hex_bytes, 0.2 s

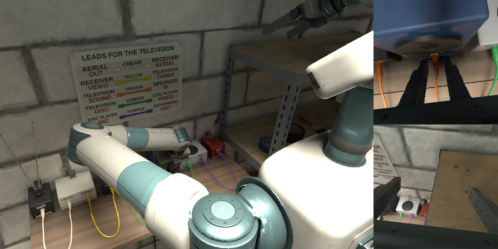R 332 197 960, -51 59 62, 83 14 54, 128. L -63 769 868, -21 91 37, 88 1 48, 29. Base. Camera 817, 2 52 85, 100 -3 0

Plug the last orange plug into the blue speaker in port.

80080080080080080000082B809685800800800C56800800800
